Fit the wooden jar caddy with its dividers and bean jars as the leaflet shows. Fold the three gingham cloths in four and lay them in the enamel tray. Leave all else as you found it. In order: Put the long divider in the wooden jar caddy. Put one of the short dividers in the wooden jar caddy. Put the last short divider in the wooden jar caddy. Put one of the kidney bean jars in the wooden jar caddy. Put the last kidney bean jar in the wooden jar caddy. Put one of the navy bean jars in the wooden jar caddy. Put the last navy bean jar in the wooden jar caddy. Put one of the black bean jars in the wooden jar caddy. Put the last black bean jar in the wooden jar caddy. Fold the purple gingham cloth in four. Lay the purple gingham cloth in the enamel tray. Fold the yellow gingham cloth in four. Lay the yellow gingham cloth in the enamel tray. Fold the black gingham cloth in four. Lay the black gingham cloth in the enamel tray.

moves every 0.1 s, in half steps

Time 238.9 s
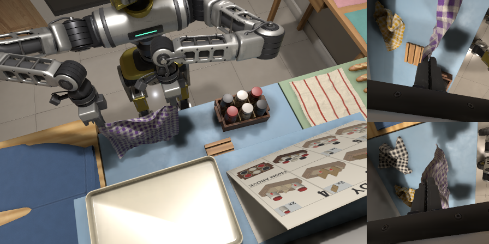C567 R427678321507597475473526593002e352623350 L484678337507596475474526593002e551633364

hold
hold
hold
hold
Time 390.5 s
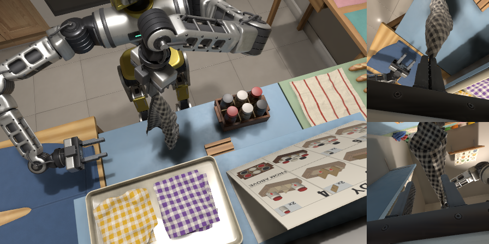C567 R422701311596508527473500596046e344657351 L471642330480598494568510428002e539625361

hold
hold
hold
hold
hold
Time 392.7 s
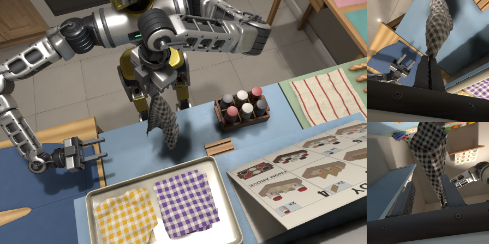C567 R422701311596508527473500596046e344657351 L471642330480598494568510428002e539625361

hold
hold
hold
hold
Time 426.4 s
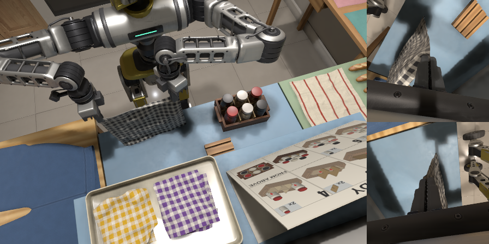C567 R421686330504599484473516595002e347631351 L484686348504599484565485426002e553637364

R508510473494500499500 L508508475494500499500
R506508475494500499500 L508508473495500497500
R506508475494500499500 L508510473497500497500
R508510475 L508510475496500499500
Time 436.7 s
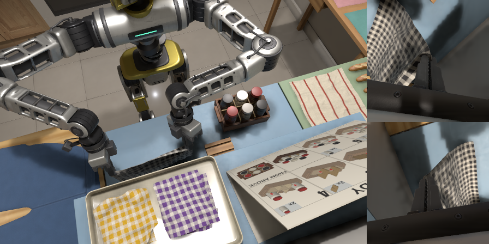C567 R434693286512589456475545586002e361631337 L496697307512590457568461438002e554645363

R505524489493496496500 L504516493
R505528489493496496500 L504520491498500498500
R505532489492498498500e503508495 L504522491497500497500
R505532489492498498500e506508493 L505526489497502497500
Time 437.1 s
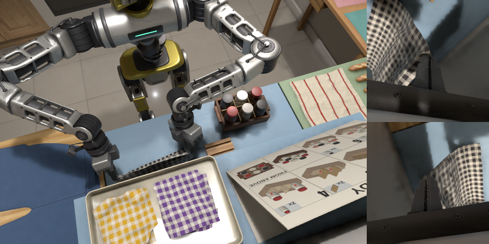C567 R435700283515586452474551582002e361634336 L497702305513589455567459439002e553647363

R505532489492496498500e501514494 L507528487497502497500
R505532489495496497500e501516494 L505530487497502497500
R505534489495496497500e501516494 L503532488494502499500
R505532487492498498500 L505530489494502499500
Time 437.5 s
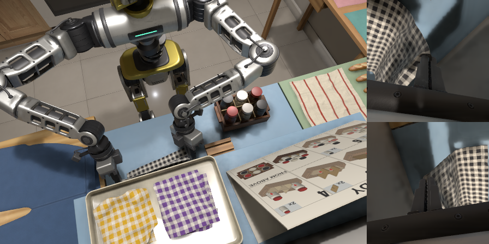C567 R436707281518584448473555579002e362637335 L498709302514587452566456439002e553651362

R505530487494498499500 L505530489497502497500
R505530487494498499500 L505530487497500497500
R505532485494496499500 L505530485497500497500
R506530483 L505530485496502499500
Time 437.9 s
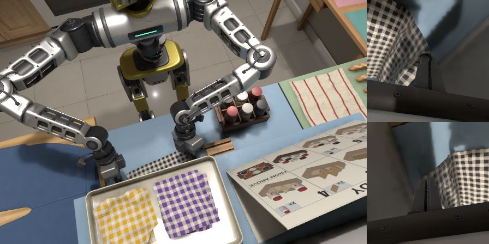C567 R437714277520581445472558576002e364641333 L499715299515585450564453440002e552655362

R506528483497498497500 L505528485496502499500
R506528481 L508528483497502497500
R506528481496500499500 L506528481497502497500
R507524479 L509526479
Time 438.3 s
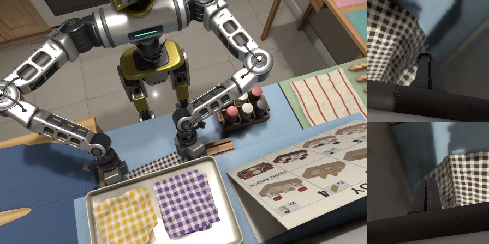C567 R438721273521580444472560575002e367645330 L500722295515584448563451440002e551658361

R509522477498500500500 L509526477498500500500
R509520479 L507524479
R506518483498500500500 L506520481498500500500
R505512487e514502493 L507514485
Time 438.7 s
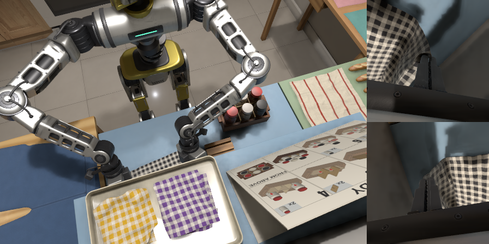C567 R440725269522579443472561574002e370648328 L502727290515583447563450440002e550661361

R504508491 L504510491
hold
hold
R498500500
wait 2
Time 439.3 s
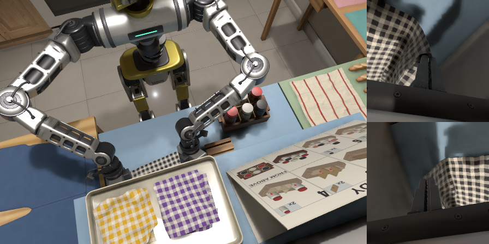C567 R440726268522579443472561574002e372647327 L502728289515583447563450440002e549662361

R500500500
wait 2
R499502504500498500500 L501502504498498500500
R498504508 L502502509497498497500
R497506514500498500500 L501504515497496497500
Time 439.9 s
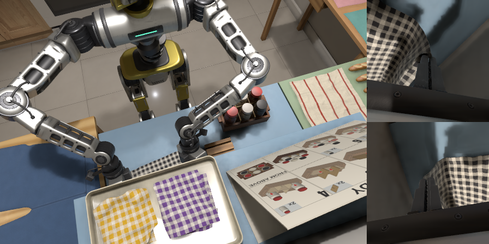C567 R440726269522579443471561574002e371648327 L503728291517582445563448442002e550662361

R498506520502498500500 L502506521497494497500
R497508524502498500500 L503508525495494495500
R497510524502498500500 L502508527495494493500
R494512525502496502500 L502508529495494493500
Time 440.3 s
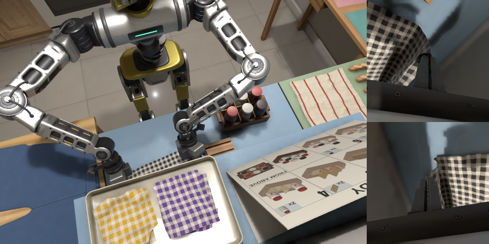C567 R440728274523580445470560574002e369649328 L503729296522579443564444447002e550663361

R492512525502496502500e479518510 L500510527493494494500
R490516525 L499514524493496494500
R489518522502500500500 L495514523495500495500
R489518520503502503500 L495516523497502495500
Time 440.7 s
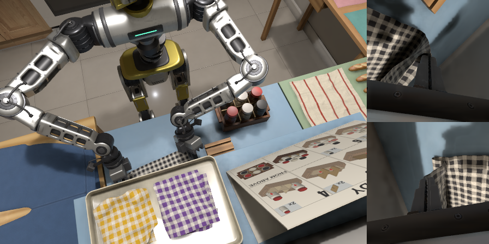C567 R438732280524581447468559575002e366652330 L501732302525576440562440450002e550665362

R489520520 L495518521495502495500
R487520520502500502500 L493518521495500495500
R485520519502500500500 L491518521495500495500
R487520520504500501500 L493518521495502495500
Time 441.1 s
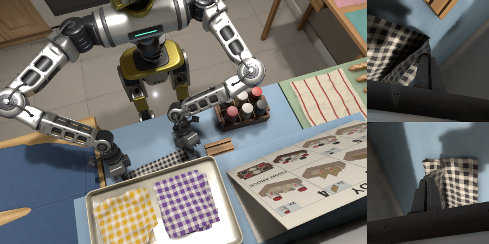C567 R436736285523582448468557576002e364654331 L499736306527572436560436452002e549668362

R489522520 L494520519495502495500
R488524518502502502500 L494520519497500495500
R488524518502502502500 L494518517497500495500
R488524516502500502500 L497518516497500497500
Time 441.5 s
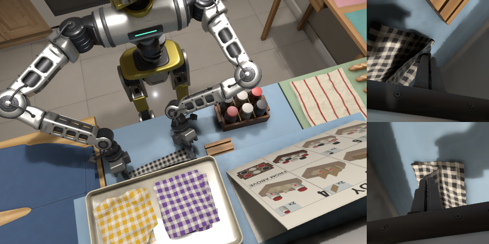C567 R434741289522583450467555577002e363657332 L498740310528569434558433454002e547672362

R488526516503500503500 L497520516497500497500
R488526516 L494522517497500495500
R488526516502502502500e490522508 L494522517495500495500
R491526514e494526507 L497522516
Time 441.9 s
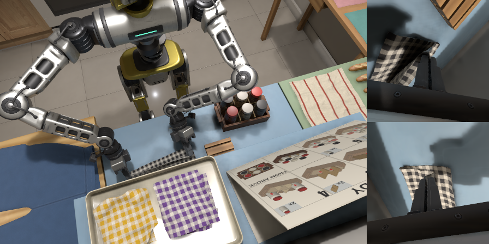C567 R433747293521585451467553578002e362660333 L496745314529566431556430456002e545676362

R491526512502500502500 L497522514497500497500
R492526510 L498520510497500497500
R492524508502502500500 L498520510
R493518505 L501514506498498498500
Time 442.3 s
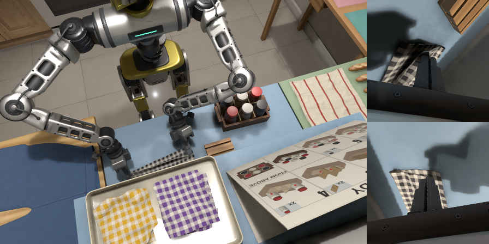C567 R432752295521585452467552578002e362664334 L495749316529565429556429458002e543679362

R495512503502500502500 L501510504
hold
L502502500500500498500
R496502499
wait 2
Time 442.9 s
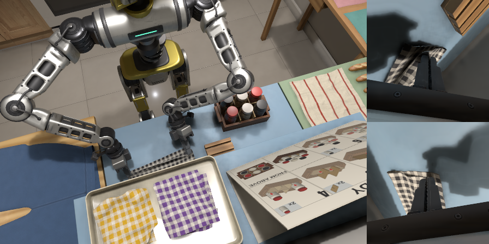C567 R431753296521586453466552579002e362664334 L495749317530564429555428458002e542681362

R499496496 L505496497
R500488492498502500500 L505490495502500498500
R503480486 L506484491504500501500
R504472480498502502500 L507478487506498501500
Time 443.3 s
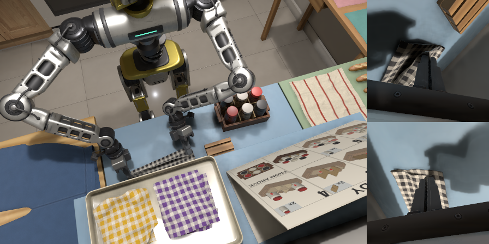C567 R432750294521585452467552578002e362663334 L495747316529565430556429457002e543679362

R507466477496500501500 L507474485508498500500
R509464477 L508470483508500502500
R510462475496502499500 L510468482508500502500
R510464472 L511468478508498502500
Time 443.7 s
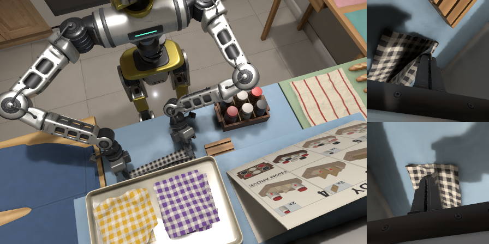C567 R434743290521584450468554577002e362660333 L497741312528569433557432454002e546673361

R511466470496500499500 L512470474507498504500
R511466470e510480492 L512472472507498506500
R511464470e512476490 L514472472505496503500
R511466468496502499500e514484491 L514474472505496503500
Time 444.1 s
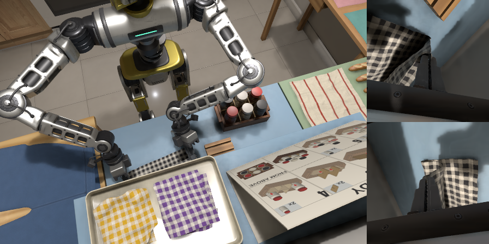C567 R437735283522583449468556576002e364656332 L499735307527573437560436452002e548668361

R513472468e514488491 L515474470507498504500
R514474464496500499500 L515476469507498506500
R514480464494500499500 L518482465509498506500
R514484464494500499500 L518486463509498506500
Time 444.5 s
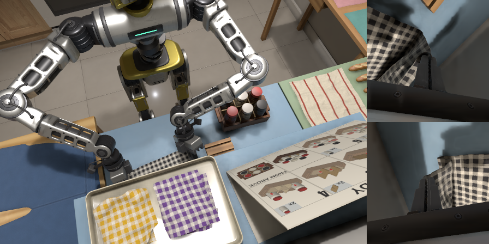C567 R440729276523581446469559575002e367654330 L502730300525578442563442449002e550664361

R514486466494500499500 L516486465507496506500
R511488468 L515486469507496504500
R510490475496500499500 L511490476505498503500
R506492483 L508494483503500503500
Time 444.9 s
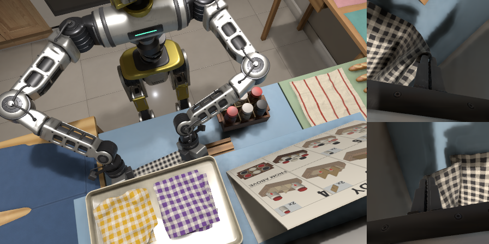C567 R443727270523579444469561573002e370653328 L505728294523581446566446448002e550662361

L506496491
hold
hold
R498500498
L502500500
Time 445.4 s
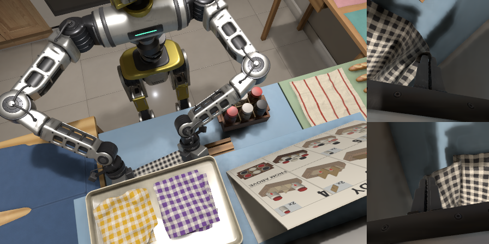C567 R443727269524579443469561573002e370653328 L505727293523582447567447447002e550662361

R498502502 L499502504
R497504503 L498504508500500498500
R496506507 L495506513498500498500
R496508509502500500500 L494508517495500497500
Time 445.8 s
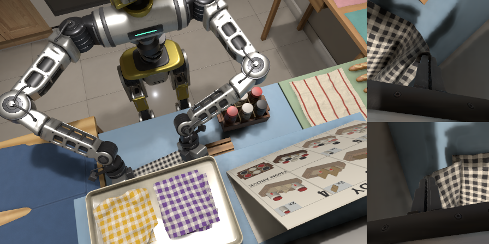C567 R443727270524579443469561573002e370654328 L505728294523581446566446448002e550662361

R493512513504500501500 L491510521495502497500
R492516517 L491510523495502497500
R492518519503500503500 L491512523495500495500
R491518521503500503500 L491514523495502495500
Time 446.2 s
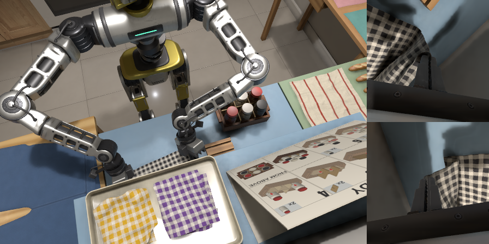C567 R441730273523581446468559574002e369655329 L503730299525578442564442450002e550664361

R489518520 L491516521495502495500
R490516518502500500500 L491516521495502497500
R492516519e498502502 L491516521497502497500
R492516519502500500500 L491516521497502495500
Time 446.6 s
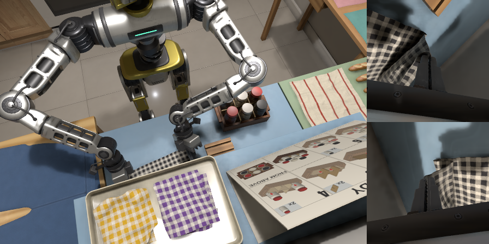C567 R439734277523582447468558575002e367656330 L501734304526575439561438451002e549667362

R492516519504500501500 L491518521495502495500
R489518520 L491518521495502495500
R491520521502500502500 L492518519495500497500
R492520519 L492518519495500497500
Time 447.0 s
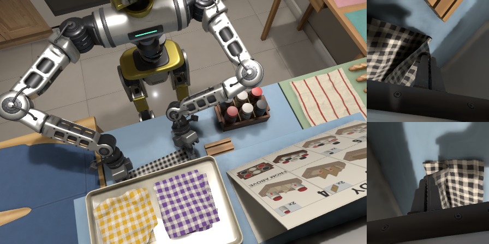C567 R437738282522583449468556576002e366658331 L499738308528571436559435453002e548670361

R493518515 L492520519497500497500
R490520516502502500500 L492520519497500497500
R490520516 L494520517495502495500
R492520517 L494520517495502495500
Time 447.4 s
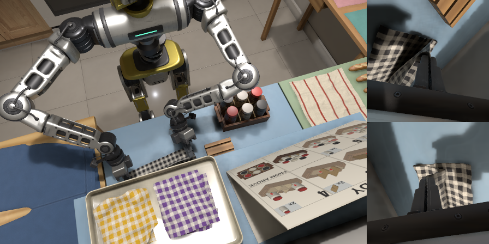C567 R436743286521583449468555577002e364660332 L497742312529568433557431454002e545674361

R493522515 L494522517497500497500
R493524513 L495524515496500499500
R493524513 L495522511497500497500
R494520511 L495518511497500497500
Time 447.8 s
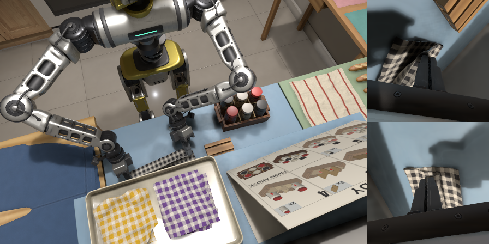C567 R434748289521583449468555577002e364663332 L495747315530566431555429456002e543678362

R496516507 L498514508
R497510505 L499510506
hold
R500502500
